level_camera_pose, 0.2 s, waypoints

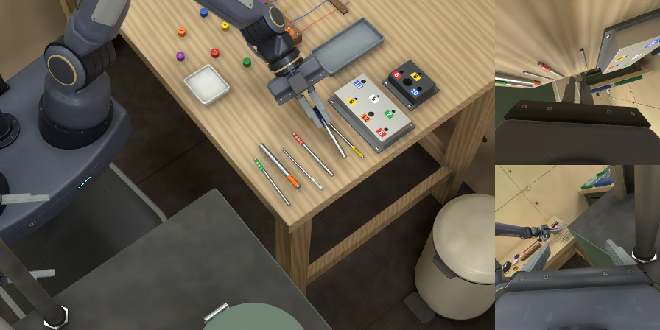R -375 1145 480, 94 28 20, 8 39 -92, 110. L 97 1330 799, 52 59 -62, 86 -34 39, 9. Camera 1383, -4 88 47, 100 4 0
R406786370594528520508539408110 L524832450552559438586466539009

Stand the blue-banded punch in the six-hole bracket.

L527826453553565445583447517000
